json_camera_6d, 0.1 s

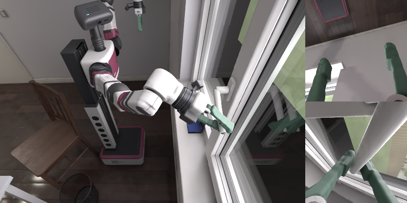R 195 69 426, 84 54 6, 25 -29 -92, 8. L -86 -532 1120, 5 71 70, 3 -70 71, 100. Camera 1675, -6 -71 -70
{"right": {"position": [0.195, 0.069, 0.426], "rotation": [0.483, -0.789, 0.380, 0.255, -0.288, -0.923], "gripper": 0.008}, "left": {"position": [-0.086, -0.532, 1.120], "rotation": [-0.998, 0.019, 0.057, 0.027, -0.704, 0.710], "gripper": 0.100}}

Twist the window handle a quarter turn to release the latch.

{"right": {"position": [0.188, 0.065, 0.406], "rotation": [0.487, -0.753, 0.443, 0.250, -0.366, -0.896], "gripper": 0.001}, "left": {"position": [-0.089, -0.531, 1.116], "rotation": [-0.998, 0.021, 0.059, 0.027, -0.706, 0.708], "gripper": 0.100}}
